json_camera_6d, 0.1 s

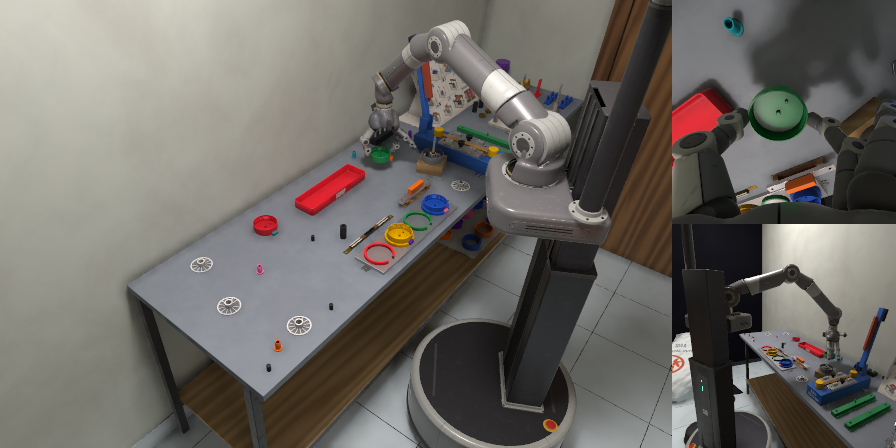R 178 -286 2061, 2 78 63, 96 -20 21, 76, tips 0 -59 176, 30 120 161, 0 40 178, -30 120 161. Base. Camera 1949, 0 -78 -62
{"arm": {"position": [0.178, -0.286, 2.061], "rotation": [-0.290, -0.601, 0.745, 0.957, -0.196, 0.214], "gripper": 0.076, "thumb": [0.000, -0.059, 0.176], "index": [0.030, 0.120, 0.161], "middle": [0.000, 0.040, 0.178], "ring": [-0.030, 0.120, 0.161]}, "base": [0.000, 0.000, 0.000]}

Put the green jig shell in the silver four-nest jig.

{"arm": {"position": [0.190, -0.280, 2.011], "rotation": [-0.231, -0.611, 0.758, 0.973, -0.159, 0.168], "gripper": 0.061, "thumb": [0.000, -0.049, 0.176], "index": [0.030, 0.112, 0.167], "middle": [0.000, 0.024, 0.175], "ring": [-0.030, 0.112, 0.167]}, "base": [0.000, 0.000, 0.000]}
